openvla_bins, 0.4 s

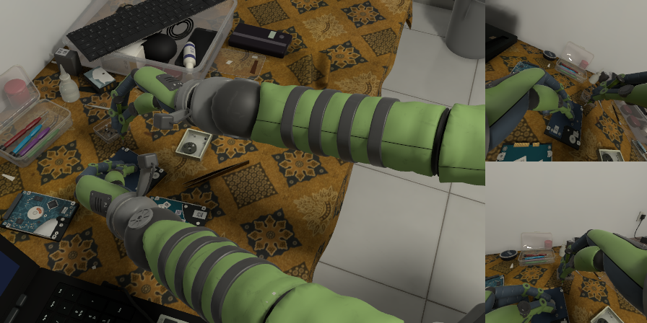R -191 -58 868, -59 45 67, -42 -88 22, 0, tips 14 37 146, 23 46 143, 5 51 144. L -191 13 882, 9 -28 96, 100 4 -8, 0, tips 15 -32 146, 21 -50 144, 0 -33 81. Camera 1453, 0 -63 -78

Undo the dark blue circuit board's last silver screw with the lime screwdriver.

128 128 128 128 128 128 0 128 128 128 128 128 128 128 128 128 128 128 128 128 128 128 0 128 128 128 128 128 128 128 128 128
